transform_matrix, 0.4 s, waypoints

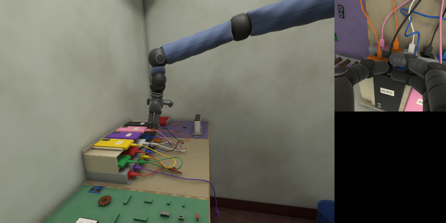R 992 -217 920, 26 -19 -95, -28 92 -26, 2, tips 0 -15 160, 15 7 162, -15 12 161. Base. Camera 496 499 1200, 49 -84 -23, -87 -49 -5
matrix: -0.924 -0.278 0.262 0.992 -0.331 0.925 -0.188 -0.217 -0.190 -0.261 -0.947 0.920; gripper: 0.002; thumb: 0.000 -0.015 0.160; index: 0.015 0.007 0.162; middle: -0.015 0.012 0.161
base: 0.000 0.000 0.000

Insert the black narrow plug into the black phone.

matrix: -0.921 -0.274 0.276 0.996 -0.343 0.906 -0.248 -0.215 -0.182 -0.324 -0.928 0.920; gripper: 0.000; thumb: 0.000 0.006 0.146; index: 0.015 -0.011 0.150; middle: -0.015 -0.006 0.150
